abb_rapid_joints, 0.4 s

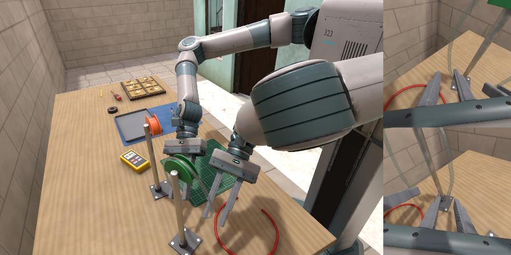R joints 79 26 -107 101 -134 21 56, 643 86 108, 33 72 -61, 77 -58 -27, 34. L joints 93 12 -130 120 -129 104 0, 571 183 110, 58 54 -61, 79 -55 27, 34. Torso joints 756. Camera 689 511 606, -18 -82 -54, -97 25 -5
T_ROB_R: MoveAbsJ [79.1,26.4,-107.1,100.9,-134.2,21.2,55.6], vmax, fine, tool0;
T_ROB_R: g_MoveTo 34.1;
T_ROB_L: MoveAbsJ [93.1,11.6,-130.4,119.9,-128.7,104.0,0.3], vmax, fine, tool0;
T_ROB_L: g_MoveTo 34.2;
Set_torso [756.4];

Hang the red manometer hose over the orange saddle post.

T_ROB_R: MoveAbsJ [83.7,31.3,-108.0,107.9,-129.1,24.3,53.6], vmax, fine, tool0;
T_ROB_L: MoveAbsJ [95.0,9.6,-125.7,124.3,-122.4,107.0,2.8], vmax, fine, tool0;
Set_torso [754.6];
